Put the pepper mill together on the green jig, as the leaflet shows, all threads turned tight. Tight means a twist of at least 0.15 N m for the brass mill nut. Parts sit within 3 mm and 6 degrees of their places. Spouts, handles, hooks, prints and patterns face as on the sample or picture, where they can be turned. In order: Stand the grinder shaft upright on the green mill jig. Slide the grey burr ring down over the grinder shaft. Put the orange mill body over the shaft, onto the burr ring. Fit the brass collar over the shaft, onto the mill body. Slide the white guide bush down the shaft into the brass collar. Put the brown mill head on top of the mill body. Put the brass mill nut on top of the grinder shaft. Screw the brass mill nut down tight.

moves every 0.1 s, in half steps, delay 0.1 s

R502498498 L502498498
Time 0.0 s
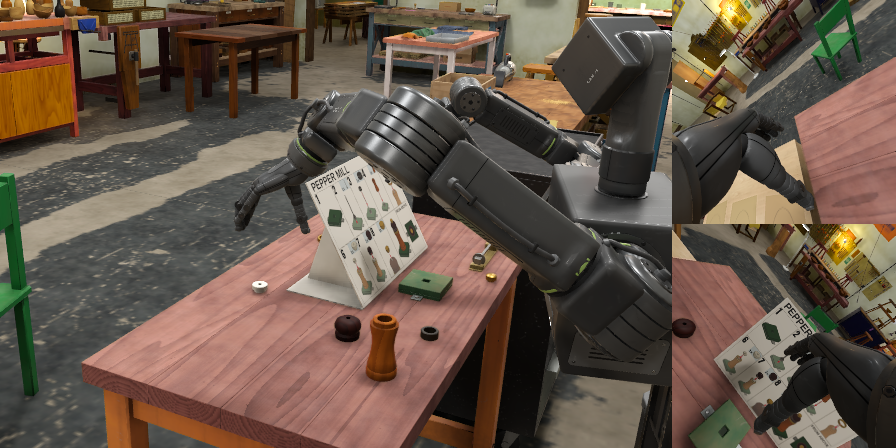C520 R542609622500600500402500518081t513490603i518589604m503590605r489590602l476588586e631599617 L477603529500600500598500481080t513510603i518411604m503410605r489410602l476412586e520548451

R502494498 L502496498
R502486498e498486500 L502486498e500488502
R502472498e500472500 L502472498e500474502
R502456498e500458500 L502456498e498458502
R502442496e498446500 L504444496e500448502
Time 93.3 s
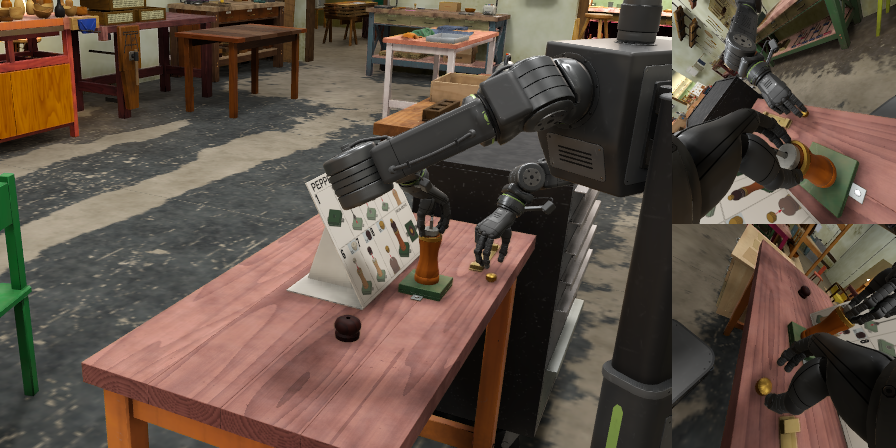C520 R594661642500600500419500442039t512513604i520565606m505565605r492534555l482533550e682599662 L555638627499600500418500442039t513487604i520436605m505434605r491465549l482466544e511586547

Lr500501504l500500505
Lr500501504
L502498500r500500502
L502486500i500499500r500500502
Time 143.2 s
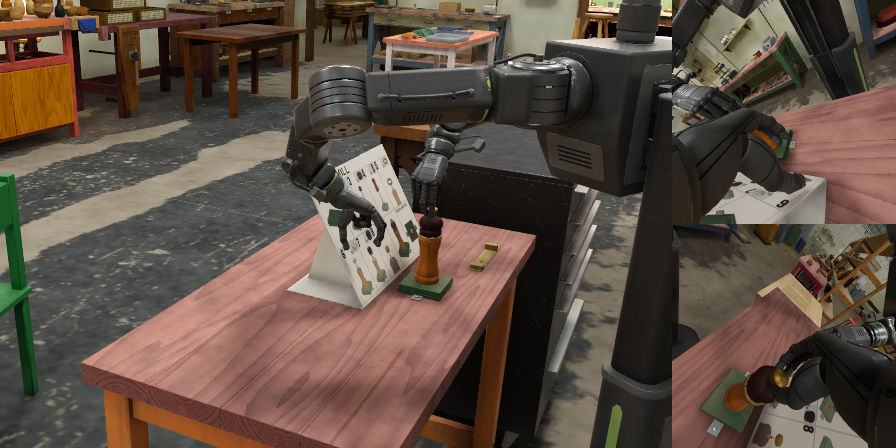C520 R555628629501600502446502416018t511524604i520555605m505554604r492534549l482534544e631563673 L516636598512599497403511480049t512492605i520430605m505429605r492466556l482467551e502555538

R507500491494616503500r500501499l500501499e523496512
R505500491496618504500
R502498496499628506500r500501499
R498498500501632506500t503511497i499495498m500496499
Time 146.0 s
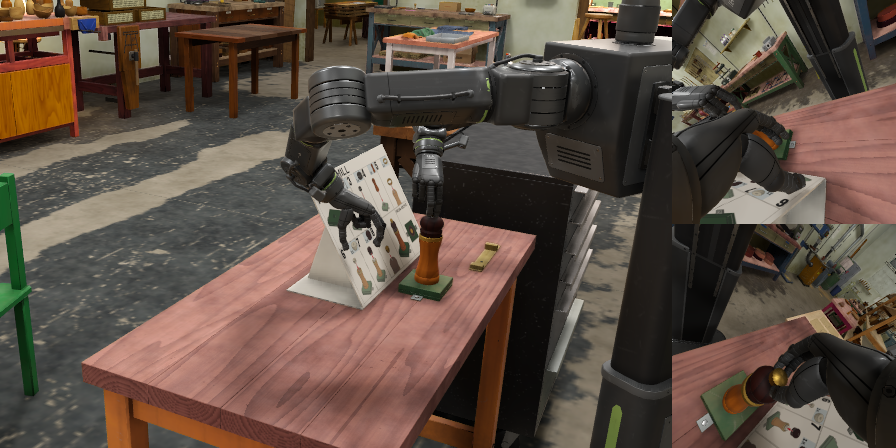C520 R554627628501600501482501402017t511524604i521554606m506553605r492533552l483533547e627565670 L516636598512599497403512480049t512492605i520430605m505429605r492466556l482467551e502555538

R506498499498628502500t503514496i498491498m499494498r500500498l500500498
R504498498496620504500t504516495m499493497r500500498
R505498493496610502500i498491497m499492497r500501498l500500498e517454512 Le500502502
R507500491496610502500
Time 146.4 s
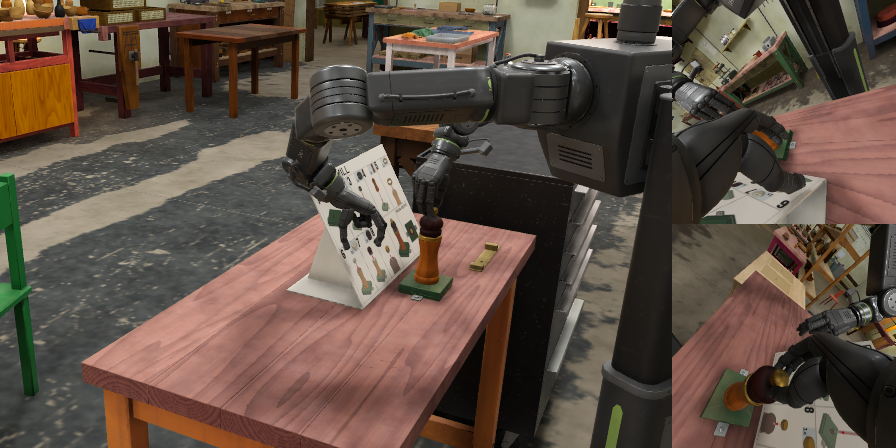C520 R555628629501600502423502436017t512524604i520554606m505553605r492533549l482533545e632553674 L516636598512599497403511480049t512492605i520430605m505429605r492466556l482467551e502555538

R505500493496620502500l500501499
R500498500498634504500r499501499
R498496502499634506500t503512497i499494499m500496499
R496496502501600506500t501504500i500498500m500499500r500499500l500499500
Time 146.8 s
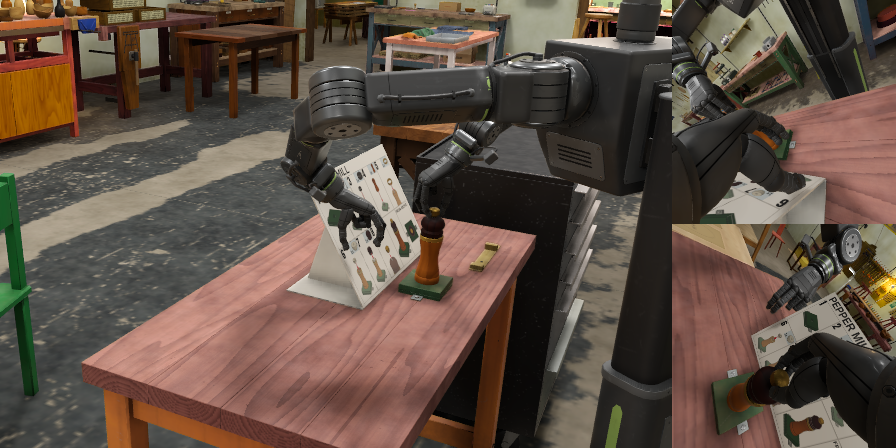C520 R555628627502600500400502495017t512524604i520553605m505553605r492535548l482534544e634565674 L516636598512599497403511480049t512492605i520430605m505429605r492466556l482467551e502555538

R498496502501550506500t500499500i500501500m500501500r501499501
R500498502502476502500t500499500m500501500
R504500502502418500500t501499500i500502500m500502500e516446520
R506500501500382498500t501498500i500503500m500502500
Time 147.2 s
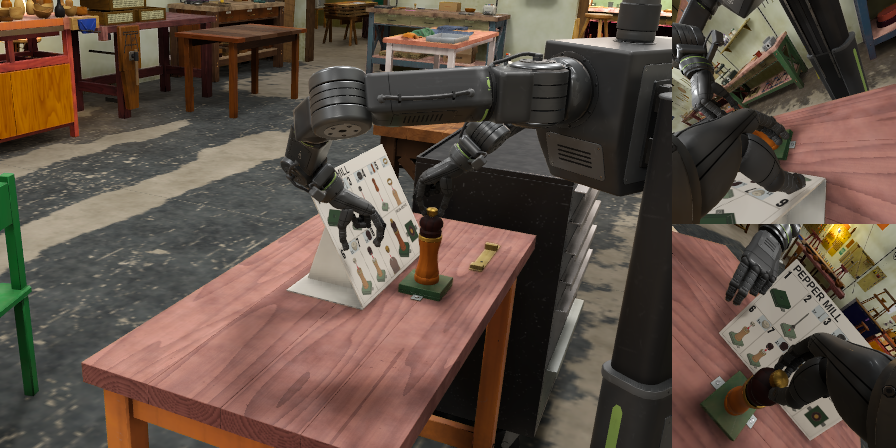C520 R554628628500600500402500521020t511522605i520555606m505554605r492534549l482533544e634568672 L516636598512599497403512480049t512492605i520430605m505429605r492466556l482467551e502555538

R506498501498374500500t500495500i500506500m500506500r500500501l500500501
R500492504498380502500r499500502e482424500
R495490507498390504500t501498500r499501504l500500503
R492492503497386506500r499500504
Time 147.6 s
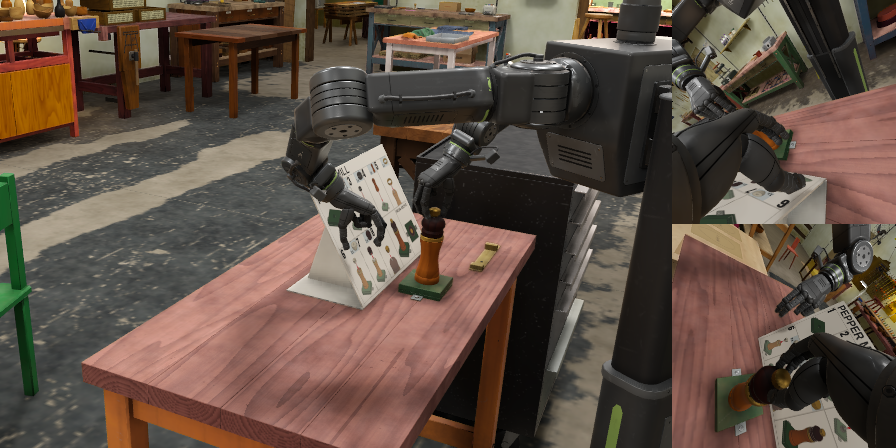C520 R556628628503600501413503450030t512517605i520561606m505560605r492534550l482533545e633554674 L516636598512599497403511480049t512492605i520430605m505429605r492466556l482467551e502555538

R498494500496378504500m501501500r500499503
R502496498494366503500r500499502l500500501e452572463
R504494496494366503500t500505500i500496500m500497500r500500502l500500503
R503494494494398501500t500507500i500490500m500491500
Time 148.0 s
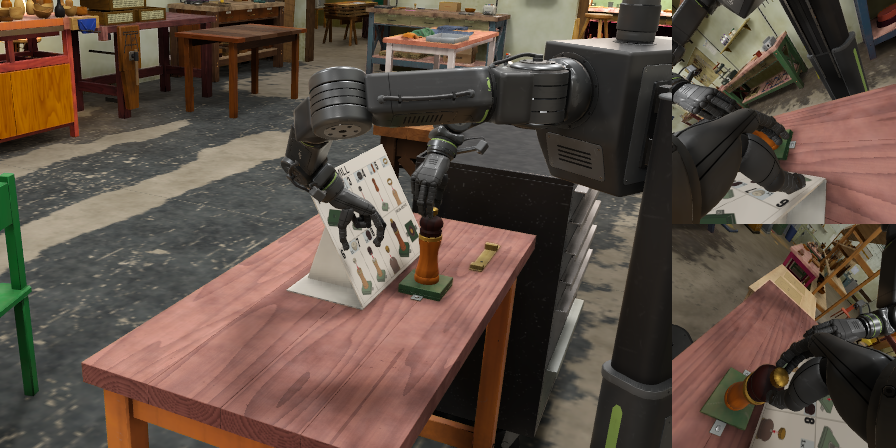C520 R555628629501600502454502411031t513518605i520561606m505561605r492533554l482533547e630562672 L516636598512599497403511480049t512492605i520430605m505429605r492466556l482467551e502555538

R503496494496438500500i500494500m500489500
Rt500506500i500493500m500495500
Rt500503499i499497499m500500499
Rt500509497i499494498m500499498r500500499
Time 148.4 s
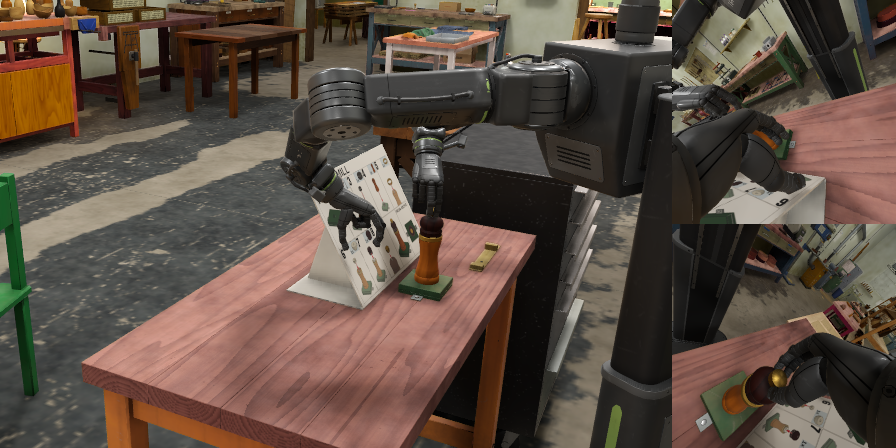C520 R554627628501600499498499400019t513522605i521554606m505553606r492534555l482533550e622566667 L516636598512599497403511480049t512492605i520430605m505429605r492466556l482467551e502555538

Rt501515495i499492497m500495497r500500498l501500498
hold
R502498498t501511497i499493498m500496499r500500497
Ri498492498l501500498
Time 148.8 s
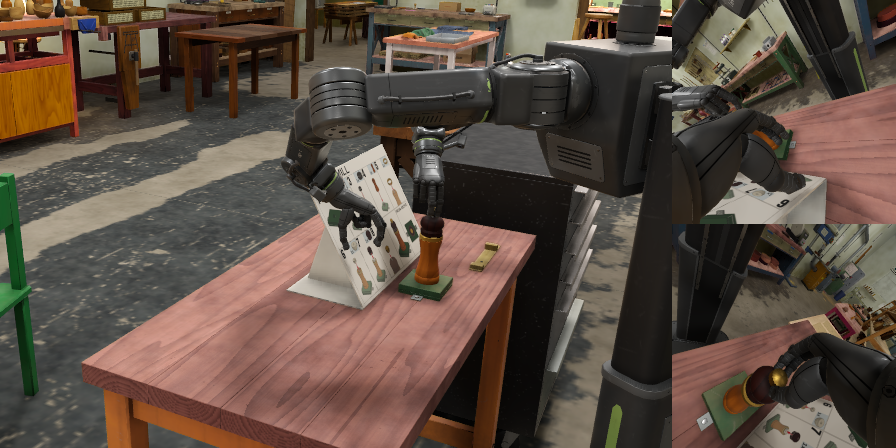C520 R555627628501600499498499400017t512524604i521554606m505553604r492534554l482533548e622566666 L516636598512599497403511480049t512492605i520430605m505429605r492466556l482467551e502555538

Rr500500498
R504498500500506502500t502511497r500500498l500500498
R504498500500538502500
R504498500500572500500r500500498l500500498e546482533
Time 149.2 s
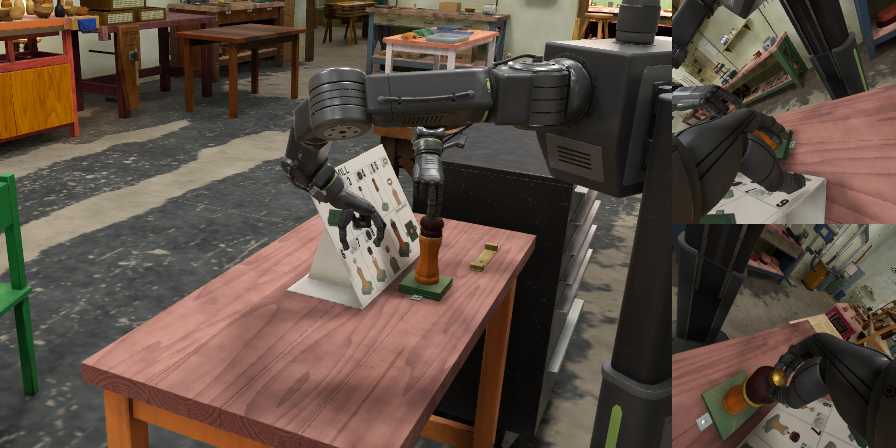C520 R555627628501600500498500400018t512524604i520554606m505553605r492533551l483533546e622566667 L516636598512599497403511480049t512492605i520430605m505429605r492466556l482467551e502555538

R504498500500598500500
R504498500500610500500t502513496m500495498r500501498l500501498
R502498500500610502500t503514496i499492497m499494498e535430528
R502498498498606502500t503516495i499491497
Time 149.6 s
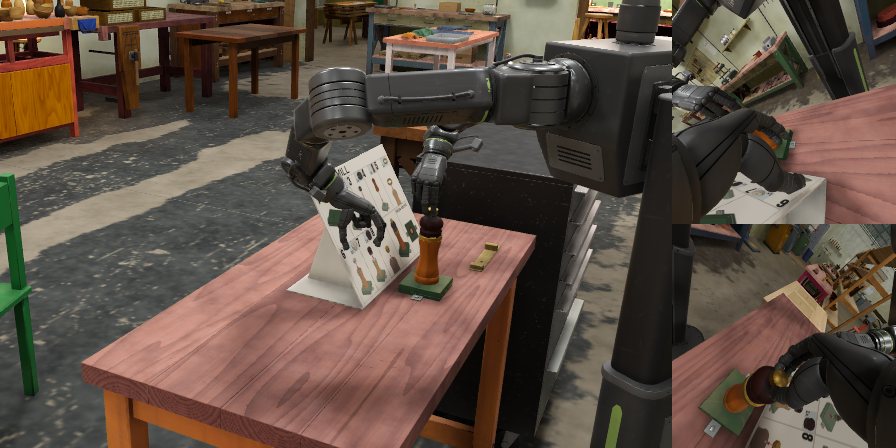C520 R555628628501600501447502415017t512524604i520554606m506554605r492534549l482533544e631559673 L516636598512599497403511480049t512492605i520430605m505429605r492466556l482467551e502555538

R506498495496600502500r500501499l500501499e507438507 Le500500502
R507498493496598502500m500494498
R505498493496600502500
R502498498498606504500
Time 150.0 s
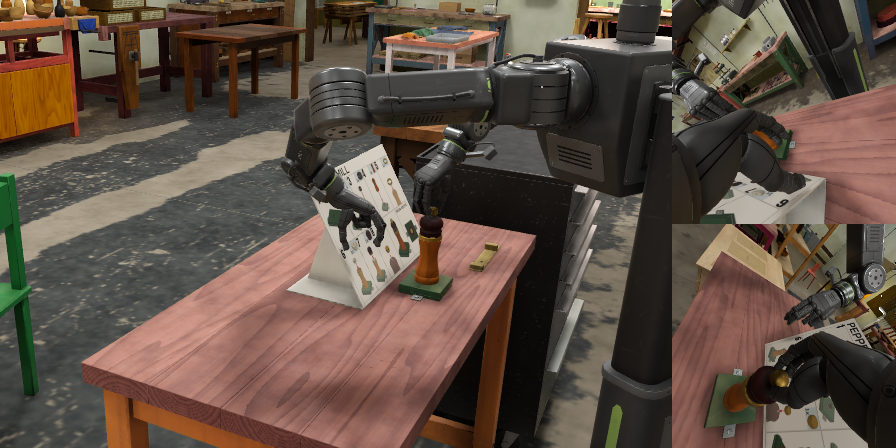C520 R555628628502600501413502450017t511524604i521553605m505553605r492535548l482534543e632552674 L516636598512599497403512480049t512492605i520430605m505429605r492466556l482467551e502555538

R498498500498614504500t504515496r499501499
R498496502500616504500t503512497i498493498m500495498e484576480
R498496502500588504500t501504499i499498499m500498499r500501500
R500496500500546504500t500499500i500501500m500501500r501499501
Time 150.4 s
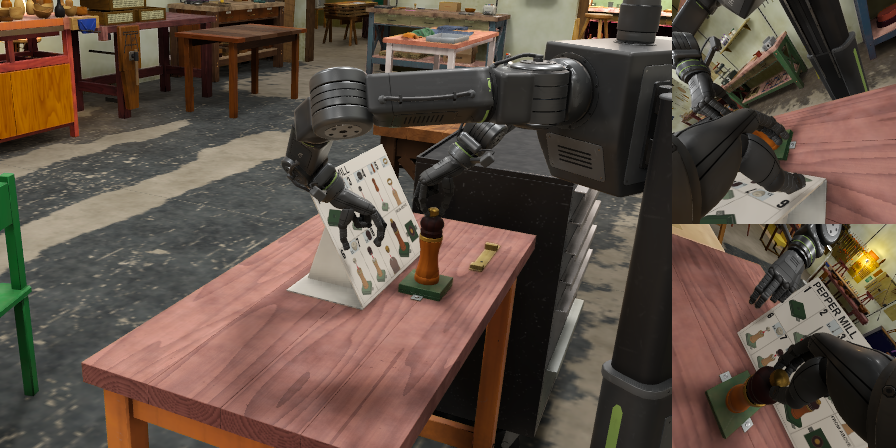C520 R555628628501600499400501507017t511524604i521553605m505553605r491536547l482535543e634563674 L516636598512599497403511480049t512492605i520430605m505429605r492466556l482467551e502555538

R502498502500480502500t500499500i500501500m500501500
R504498500500420500500t500499500i500502500m500502500e518452518
R506498501500386498500t501498500i500503500m500502500
R504498502500376500500t501495500i500507500m500506500r500500501l500500501
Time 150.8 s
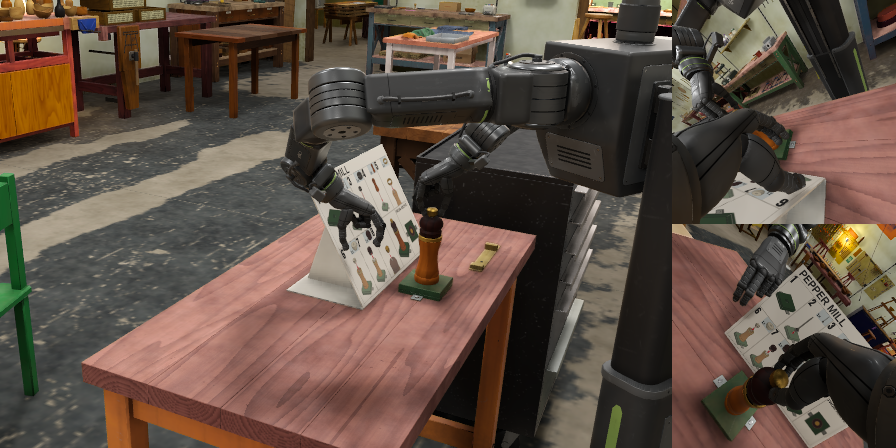C520 R555628627500600500401501510021t511522604i521555605m505555605r492535548l482535543e634564674 L516636598512599497403511480049t512492605i520430605m505429605r492466556l482467551e502555538

R500494504498384502500i500505500r499499503l501498502
R492492505499396506500t501498500l500499504e487478495
R490490505499398506500i499501500r500499505l500499503e495544494
R496494502496386504500i499500500r500500504e491586487
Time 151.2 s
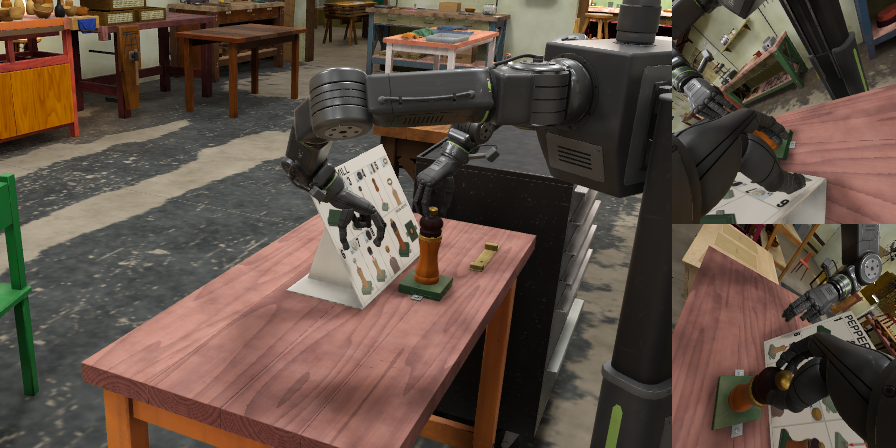C520 R555628628502600501415502447031t512518604i521561605m505561605r492534550l482533545e632551674 L516636598512599497403511480049t512492605i520430605m505429605r492466556l482467551e502555538

R504496500496372502500l500500503
R506496497494362501500t500501500i500499500r500500502l501500503e441562454
R503496494494384503500t500506500i500494500m500494500r500500502
R501496494496424502500t500511500i500489500m500489500l500500502e450510465
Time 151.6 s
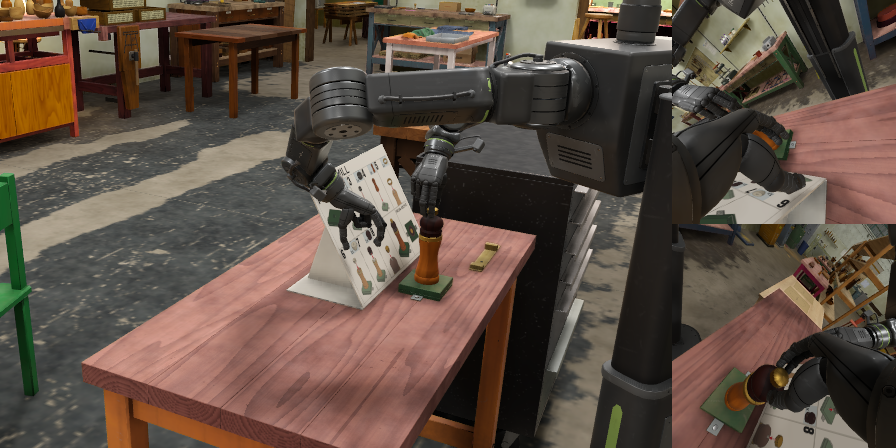C520 R555628629501600501474501404030t512518604i520561605m505561605r492534555l482533549e625565669 L516636598512599497403511480049t512492605i520430605m505429605r492466556l482467551e502555538

R502496496498462502500t501504500i500498500m500498500l500500501
Rt501508498i499497499m500498499r500500498l500500499
Rt501514496i499495498m500497498l500500498
Rt501513496i499493498m500495498r500500497l501500498
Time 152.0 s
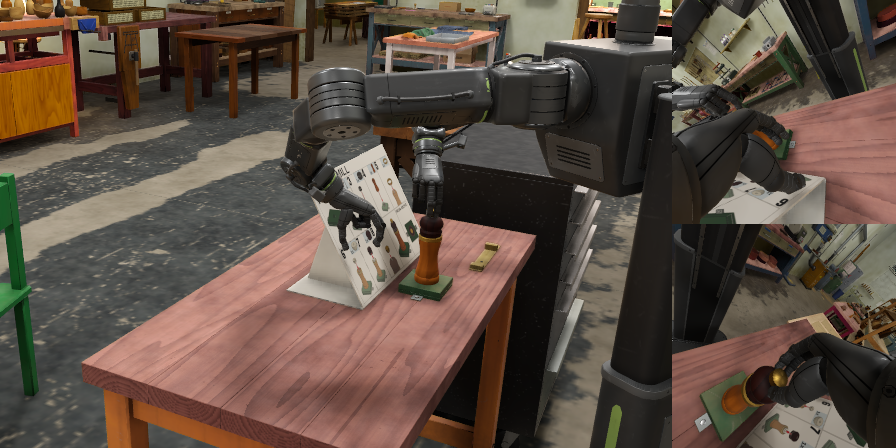C520 R554627628500600499498499400019t513524604i520557606m505556605r492534555l482533549e622565667 L516636598512599497403511480049t512492605i520430605m505429605r492466556l482467551e502555538

Rt500513496i499490497m500493497l501500498
Rt501511497i499491498m500494498r500500498l501500498
R504498498500510500500t501508498i499492498m500496499r500500498l500500498
R504498500502548500500i499493498r500500498l500500498
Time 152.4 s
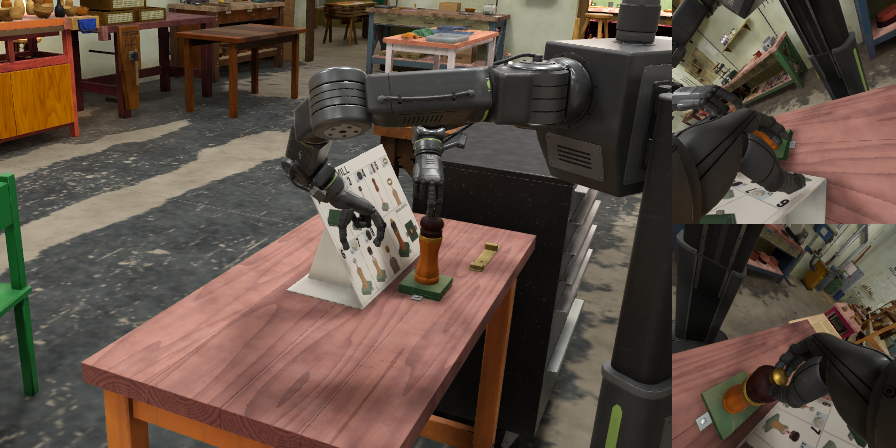C520 R554627628500600499498499400017t512525604i520556605m505554604r492534552l483533547e622565667 L516636598512599497403511480049t512492605i520430605m505429605r492466556l482467551e502555538

R504500502502590500500r500500498l500500498e552474539
R506500501500620500500t501510497r500500498
R506498499498628502500t502512497r500500498l500501498
R506498497496618502500t503513496i499494498m500495498r500501498
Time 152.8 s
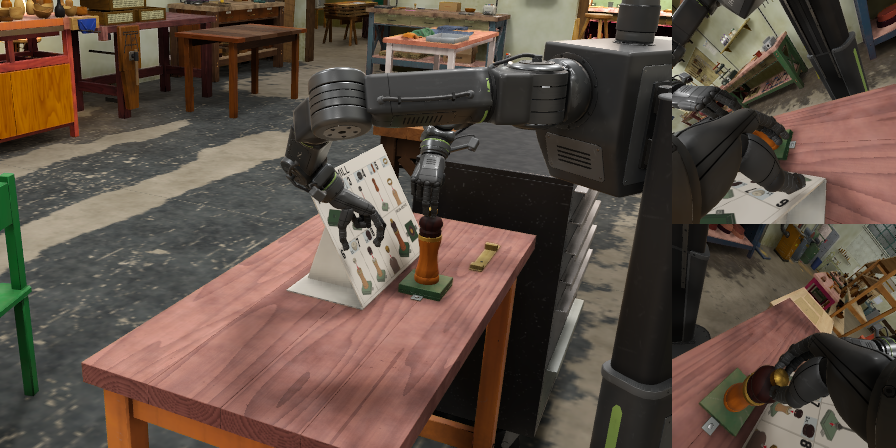C520 R554628628501600502461502408018t511524604i520555605m505555605r492533550l482533545e628561671 L516636598512599497403511480049t512492605i520430605m505429605r492466556l482467551e502555538

R506498495496604502500t503515496i499493498m500494498e507420507
R507498491496598502500l500501499e515486508 Le500500502
R507498491496604502500r499501499e525552509
R504498496498618504500t504514496e523592504
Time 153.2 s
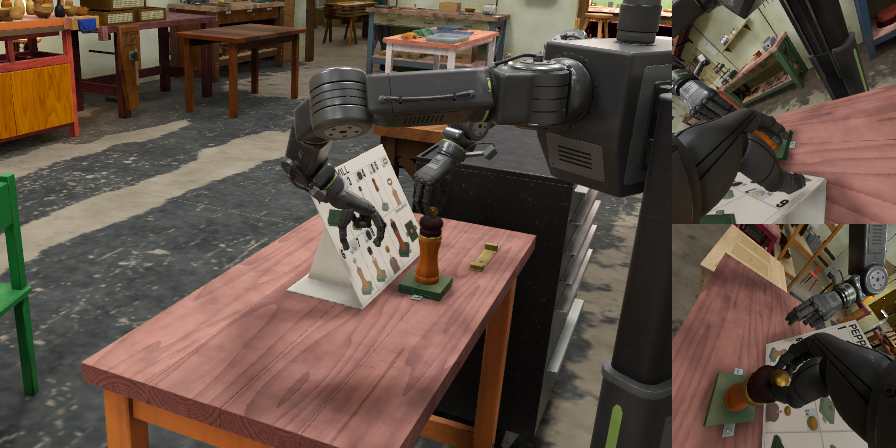C520 R555628628502600501411502454017t511525604i520555605m505555605r492534548l482535543e633552674 L516636598512599497403512480049t512492605i520430605m505429605r492466556l482467551e502555538

R498498502499634506500
R496496502499620506500t502507498i499496499m500497499e486584479
R496496502501584506500t499500500i500499500m500499500r501500500
R498496500500520504500t499499500i500501500m500501500
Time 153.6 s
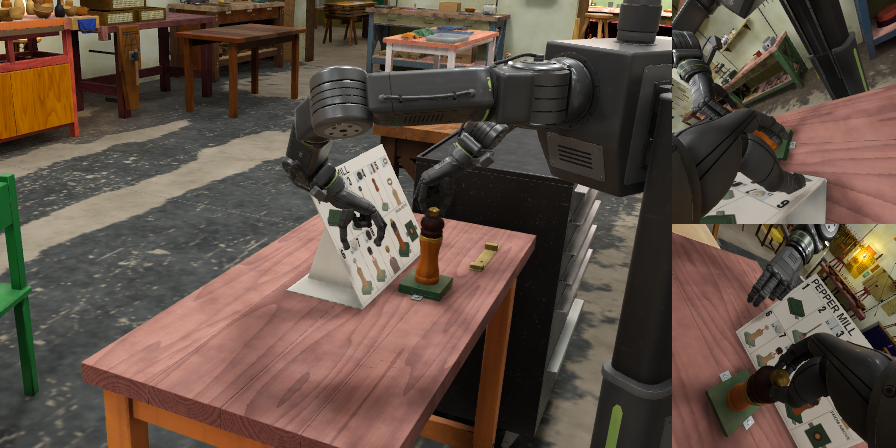C520 R555628628501600499401501510017t511525604i520555605m505555605r491535547l482535543e633563674 L516636598512599497403511480049t512492605i520430605m505429605r492466556l482467551e502555538

R502498502502450500500t500499500i500502500m500502500e513470513
R506498501500402500500t501499500i500503500m500503500
R506498503500380500500t501498500i500503500m500503500
R504496504498380502500t501495500i500505500m500504500r499500503l500499503
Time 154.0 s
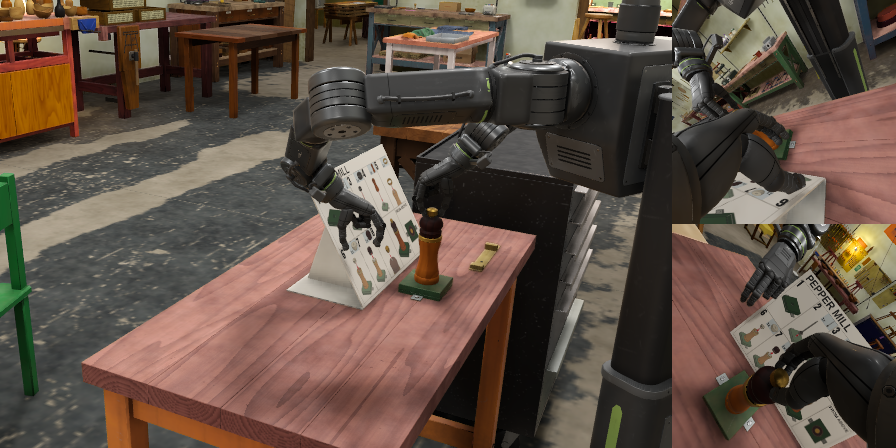C520 R555628627501600500400501501022t510522604i521557605m505557605r492535547l482535543e634562674 L516636598512599497403511480049t512492605i520430605m505429605r492466556l482467551e502555538

R497492506498394504500t501496500i500503500r499499503e479446494
R493492507498404504500t501497500i499502500l501498503
R492492505498400504500t501499500r500499505l500499504
R500496500496384502500r500500504
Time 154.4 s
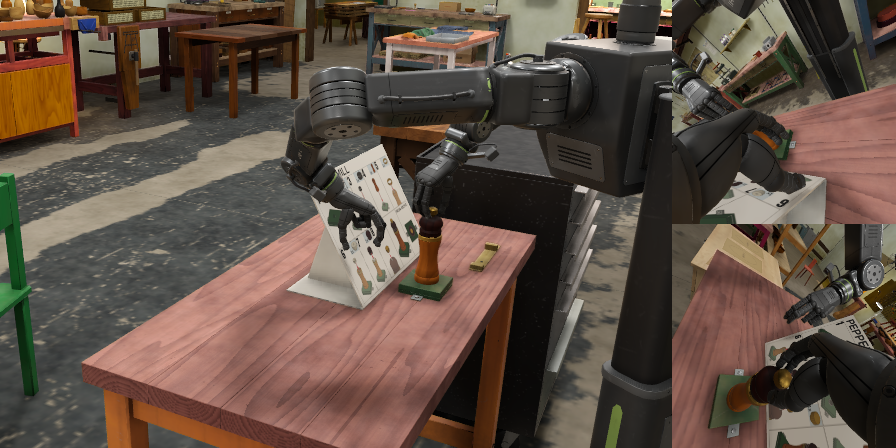C520 R555628628502600501418502443030t511518604i520561605m505561605r492534550l482534546e632552674 L516636598512599497403511480049t512492605i520430605m505429605r492466556l482467551e502555538

R504496498496370502500l500500503
R504496496494364503500t501503500i500499500m500498500r500500502e428552449
R501496494494394503500t501508500i500493500m500493500
R501496494496436500500t500509500i500491500m500491500
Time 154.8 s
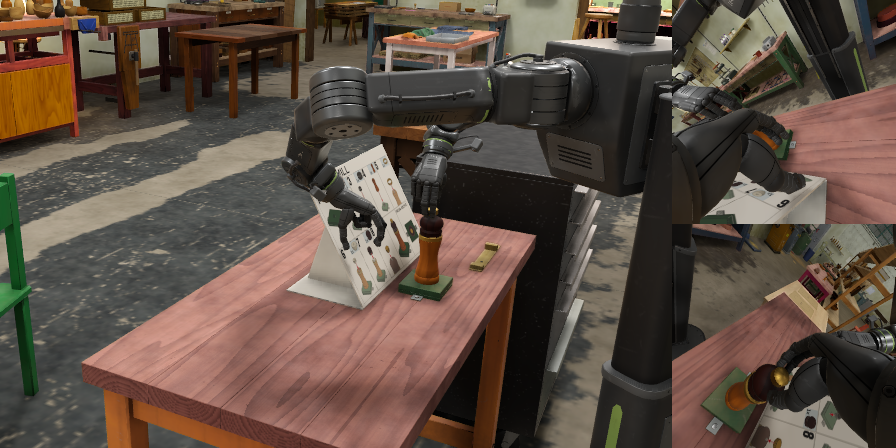C520 R555628629501600501470501405030t512518604i520561605m505560605r492534554l482533549e627564670 L516636598512599497403511480049t512492605i520430605m505429605r492466556l482467551e502555538

Rt500505499i500498500m500498500
Rt501509497i500498499m500498499r500500498l500500498
R506498501502496502500t501515495i499495498m500497498
Rt501513496m500495497r500500497l501500498
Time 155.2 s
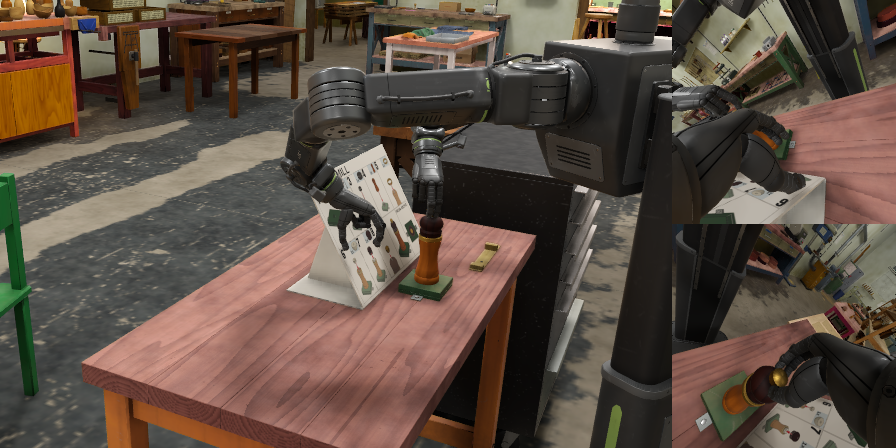C520 R554627628501600499498499400020t513524604i520557605m505556605r492533555l482533549e622565667 L516636598512599497403511480049t512492605i520430605m505429605r492466556l482467551e502555538

Ri499492498m500493497l501501498
R502498498500500500500r500500498
Ri499492498r500500498l500500498
Rt500512496m499494498r500500498l500500498
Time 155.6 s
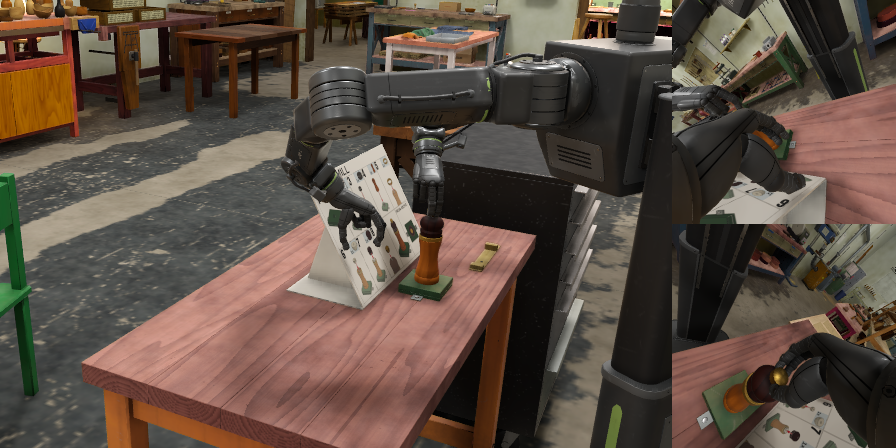C520 R555628628500600500498500400018t513526604i520556605m506555604r492533552l482534547e622565667 L516636598512599497403511480049t512492605i520430605m505429605r492466556l482467551e502555538

hold
R504498500500520500500r500500498l500501498
R504498500500554500500e537488526
R504498502500588500500
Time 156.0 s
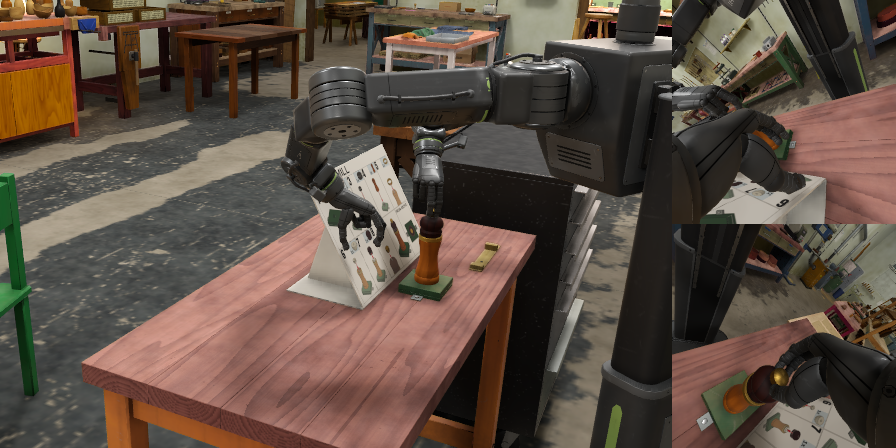C520 R554628628501600500493500400017t512525604i520556605m505555604r492533549l482534544e622565667 L516636598512599497403511480049t512492605i520430605m505429605r492466556l482467551e502555538

R506498501500606502500t502512496r500501499l500501499e555456540
R506498499500610502500
R506498497498608502500
R506498495496602502500e511428511
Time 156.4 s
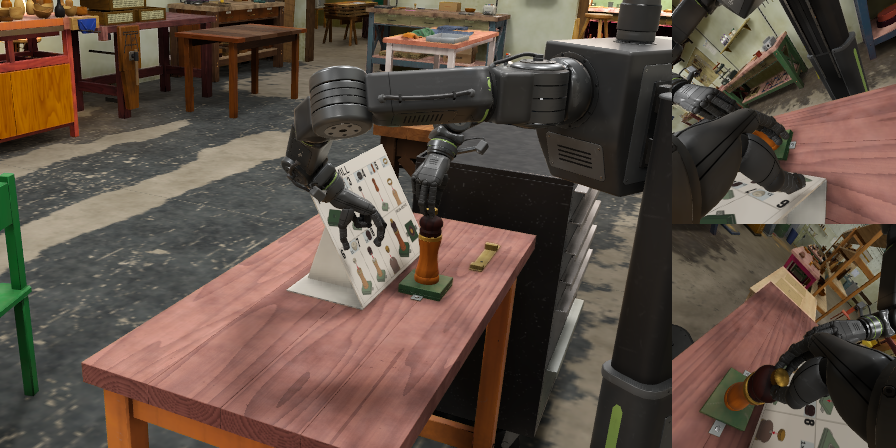C520 R555628629501600502441502419017t511525604i520555605m505555604r492534548l482535543e630559673 L516636598512599497403511480049t512492605i520430605m505429605r492466556l482467551e502555538

R505498493496596502500t504513496r500501499e513468509 Le500506502
R507498493496596500500
R503498494496602502500
R500498498498610504500
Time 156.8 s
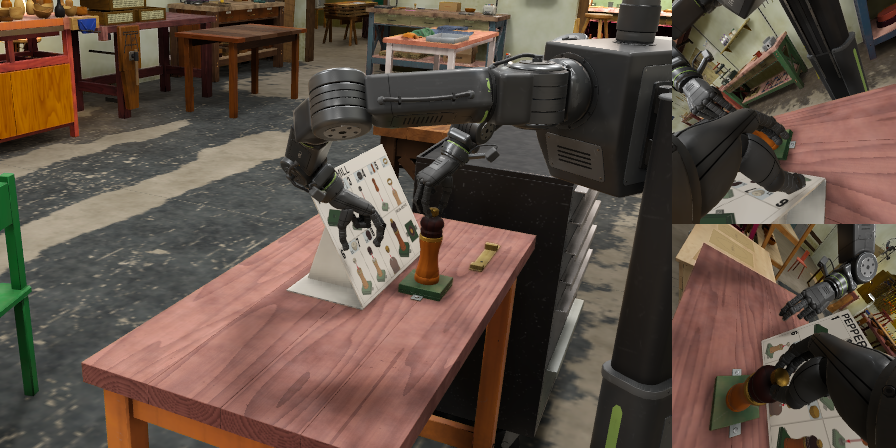C520 R556628628502600500408502461017t512525604i520555605m505555604r492535547l482535543e632551674 L516636598512599497403512480049t512492605i520430605m505429605r492466556l482467551e502555538

R498496500500618504500e495584487
R498496502500606504500t501507498i499496499m500497499r500501500
R498496500500574504500t500501500i500499500m500499500r500501500
R500496500500520504500t500499500i500501500m500501500r500499500
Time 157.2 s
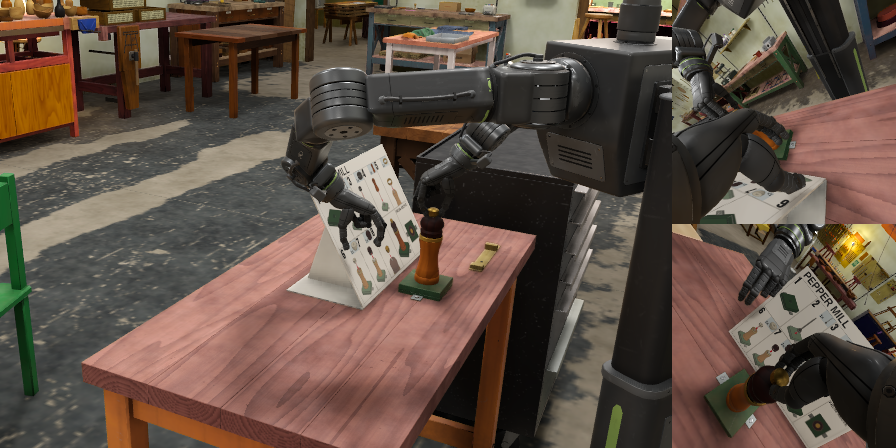C520 R555628628501600499402501519018t512525604i520555605m505555604r492536547l482535543e633564674 L516636598512599497403511480049t512492605i520430605m505429605r492466556l482467551e502555538

R502498502502454500500t500499500i500502500m500502500r500499500e513472513
R504498502502404500500t501499500i500503500m500502500
R506498503500380500500t501498500i500503500m500503500
R502496504498378500500t500497500
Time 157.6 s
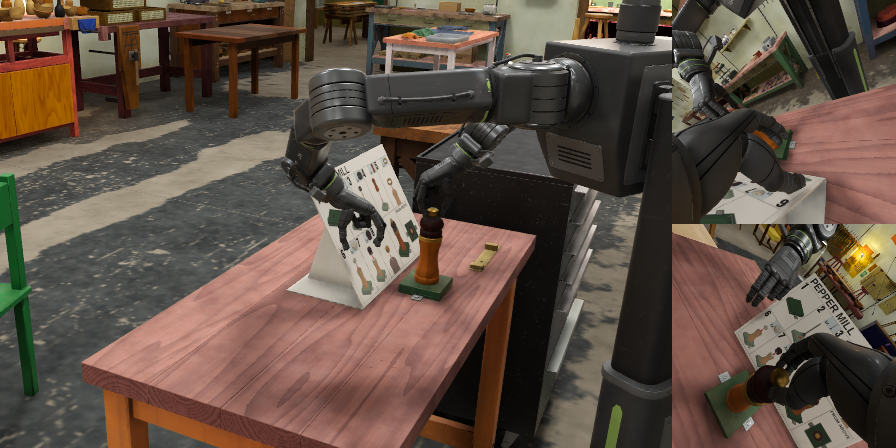C520 R556628627502600500401502486023t512523604i520559605m505558605r492535547l482535543e634559675 L516636598512599497403511480049t512492605i520430605m505429605r492466556l482467551e502556538

R497494506498392504500t500497500r500500501l500500501e481436496
R491490507499404506500
R493492507499400506500t500498500m500501500r500499503
R498494502498386502500i500501500r500499503l501498503
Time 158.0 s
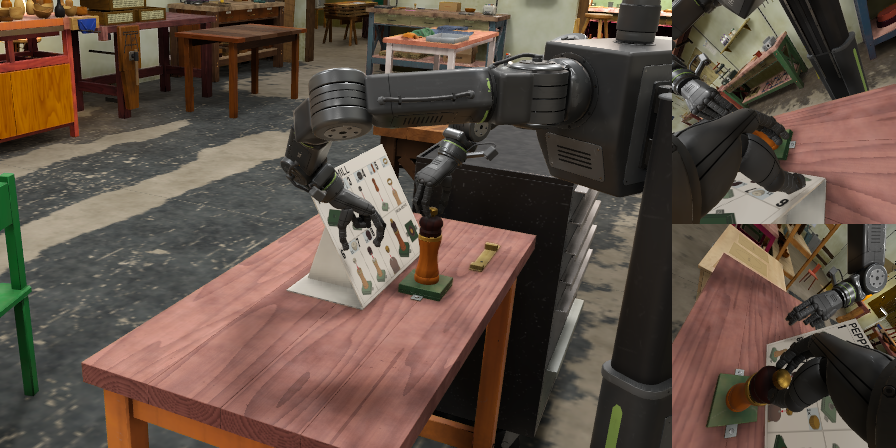C520 R555628628501600502425502434027t512520604i520560605m505559605r492535549l482535544e632554674 L516636598512599497403511480049t512492605i520430605m505429605r492466556l482467551e502555538

R502496500496372500500t500498500m500502500l500499503
R504496496494364501500t501501501i500499501m501500501r499500506l500498506e432558451
R503496494494390503500t501507501i500493501m501494501l500499504
R501496494496432502500t500507500i500493500
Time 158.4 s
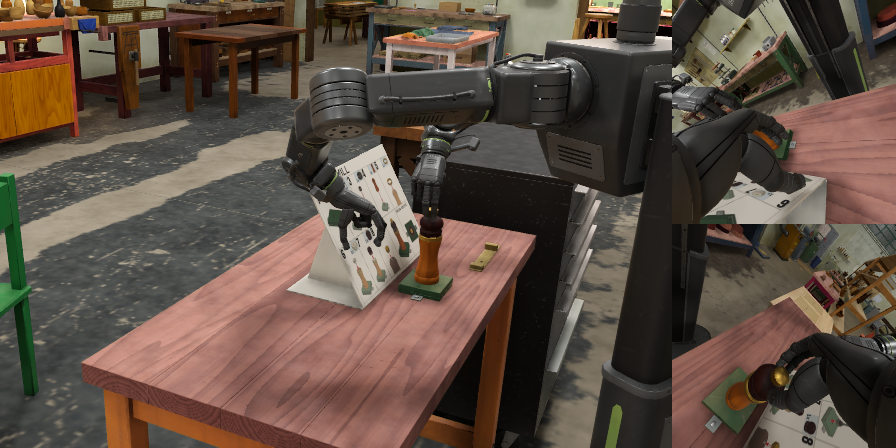C520 R555628629501600500484501401026t513520605i520559606m505559605r491534555l482533549e625565669 L516636598512599497403511480049t512492605i520430605m505429605r492466556l482467551e502556537

R502496496498468502500t500507499i499496499m500496499r500501500
Rt500500499i500497499m500499499r501500500
Rt500506499i499494499m499497499r500500499
Rt501512497i499491498m499494498r500500498l501500498
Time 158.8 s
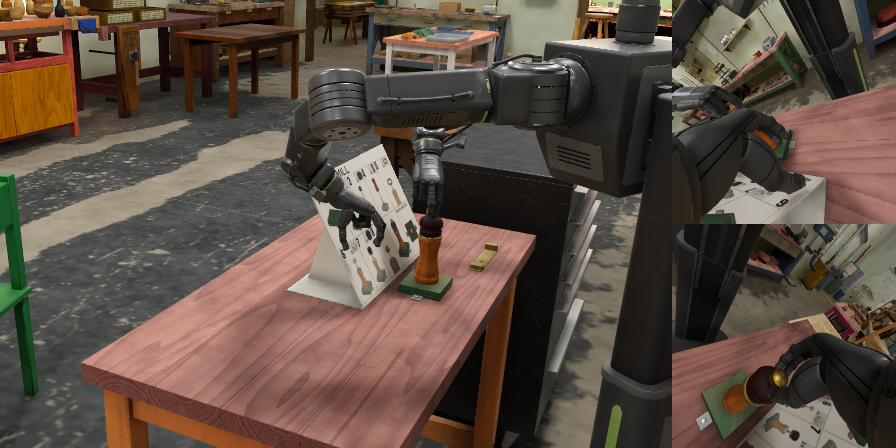C520 R554628628500600499498499400021t513522604i520556606m506556605r492534555l482533550e622565667 L516636598512599497403511480049t512492605i520430605m505429605r492466556l482467551e502556537

Rt501517495i499491497m499493497
Rm500494498r500500498
Rr500500498l501500498
R504498500500516500500r500500498e509492507
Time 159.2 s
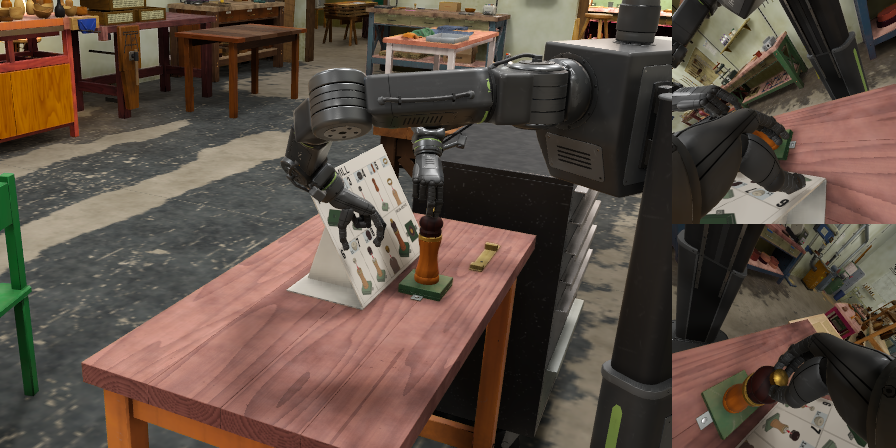C520 R554628628500600500498500400017t513525604i521554605m505554605r492534553l483533548e622565667 L516636598512599497403511480049t512492605i520430605m505429605r492466556l482467551e502556537

R506500499500558500500i498491498m500494498r500500498l500500498
R506500499502598500500e555468540
R506498497500622500500m500493498r500500498l500500498e557442542
R506498497498628502500
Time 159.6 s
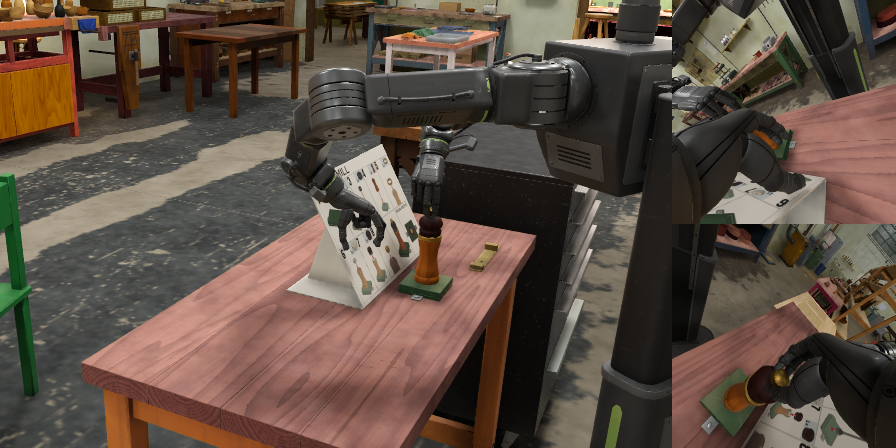C520 R555628628501600501466502406017t511525604i520554606m505554605r492534551l482533546e626563670 L516636598512599497403511480049t512492605i520430605m505429605r492466556l482467551e502555538

R506498497496618502500e520420518
R507500493496608502500t504515496r500501498l500501499e524472514 Le499498506
R507500491496608502500e532538513
R503500494498618502500
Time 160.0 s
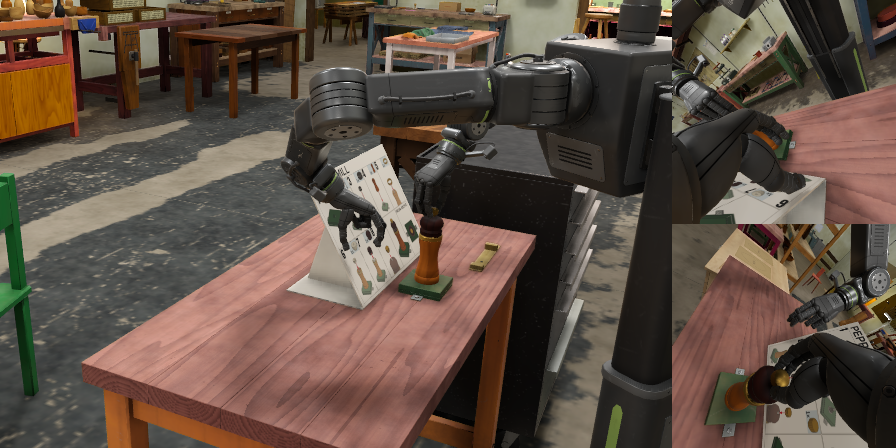C520 R555628628502600501416502446017t511525604i520554606m505554605r492534549l482534544e632551674 L516636598512599497403512480049t512492605i520430605m505429605r492466556l482467551e502555538

R500498500498632504500
R496496502501634506500t503512497i499494498m500495498r500501499l500501499e486584479
R496496502501604508500t501504499i500498499m500498499r500500499l500500499
R496496502503556506500t500499500i500501500m500501500r500499500l500500501
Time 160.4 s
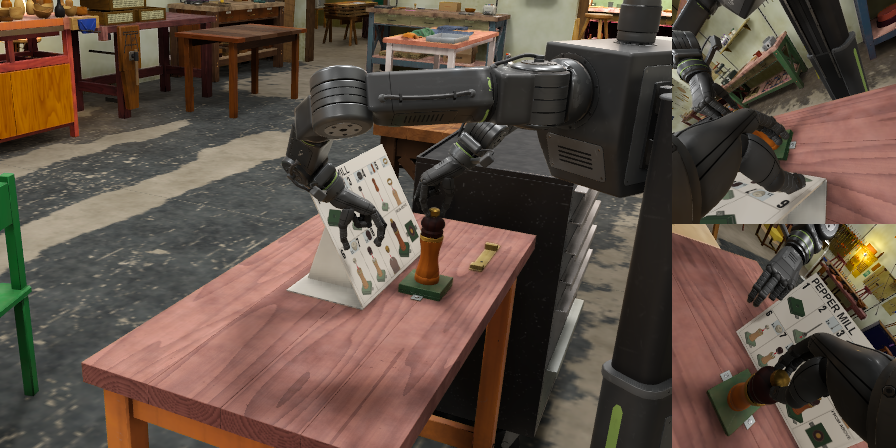C520 R556628628502600499401502511017t511524604i520553605m505554605r492535548l482534543e635564674 L516636598512599497403511480049t512492605i520430605m505429605r492466556l482467551e502555538

R500498502502484502500t500499500i500502500m500501500r500499501l500499501e505484506
R504498502502422500500t500499500i500502500m500502500
R506498501500386500500t501498500i500503500m500502500e508414517
R506498501498376500500t501495500i500507500m500506500r500500501l500500501
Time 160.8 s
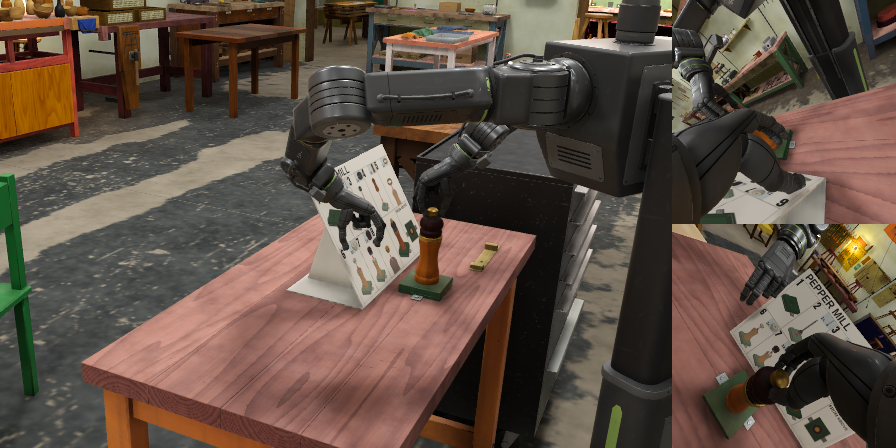C520 R555628628501600500400501502022t511522605i521556605m505556605r492534549l482534544e634564674 L516636598512599497403511480049t512492605i520430605m505429605r492466556l482467551e502555538

R500494504498384502500i499505500m500505500r500500503l501499503e475412497
R493492507498396504500t501497500r500499503e487480495
R490492505499396506500m500501500r500499503l500500502
R496494502496386504500r500500502l500500501
